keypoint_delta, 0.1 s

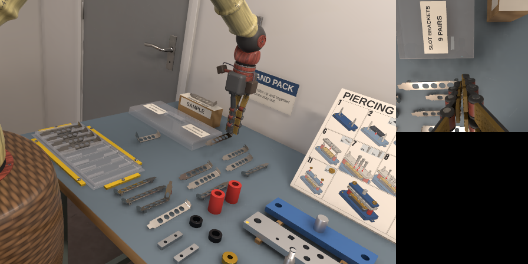R 172 417 963, 0 100 0, 66 0 75, 0. Base. Camera 485, 7 42 90, 99 -16 0

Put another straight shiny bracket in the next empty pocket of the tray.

R457484487502501502496501495 B500500500
